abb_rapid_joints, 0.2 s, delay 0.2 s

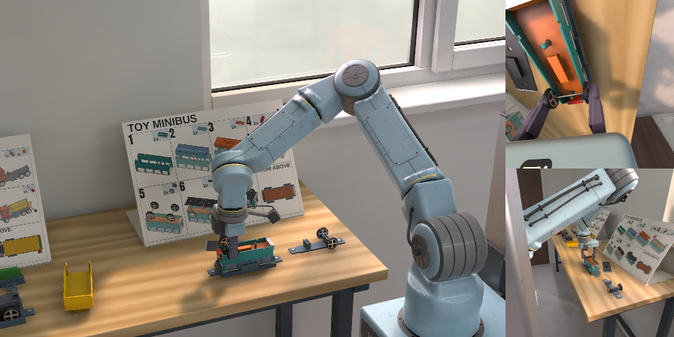R joints -87 -59 -114 112 -85 68 -12, 366 -364 64, 1 -1 -100, 1 100 -1, 57. Torso joints 502. Camera 876 1131 1016, -32 -85 -43, -94 35 0
MoveAbsJ [-87.1,-58.6,-114.2,112.3,-85.1,68.2,-12.1], vmax, fine, tool0;
g_MoveTo 56.9;
Set_torso [502.4];

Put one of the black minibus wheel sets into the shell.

MoveAbsJ [-87.5,-59.3,-115.0,112.6,-86.0,67.5,-11.1], vmax, fine, tool0;
g_MoveTo 52.2;
